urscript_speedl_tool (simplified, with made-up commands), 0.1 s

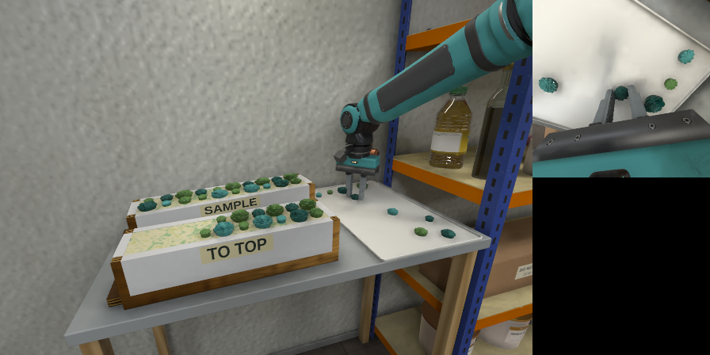R 251 316 716, 0 100 -1, -80 0 60, 25. Camera 334, -2 33 94, 100 5 0

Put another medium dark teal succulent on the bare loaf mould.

speedl(in_tool([0.029, 0.002, -0.126, 0.00, 0.00, 0.00]), a=5)
rq_move(203)
